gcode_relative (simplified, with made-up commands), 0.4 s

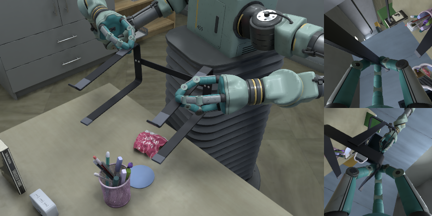R 453 94 371, -7 98 -19, 7 19 98, 1, tips 0 -12 146, 6 3 146, -5 4 146. L 439 363 360, 88 -46 -10, -12 -2 -99, 0, tips 0 10 146, 5 -4 145, -5 -4 145. Camera 763 854 803, -38 -68 -63, -88 48 1

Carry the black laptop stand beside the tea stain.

T1 G91 G1 X30.1 Y-76.9 Z-2.3 A0.2 B0.1 C-3.6 S26.7
T2 G91 G1 X47.6 Y-76.9 Z-2.3 A-0.1 B-0.1 C-3.5 S27.6
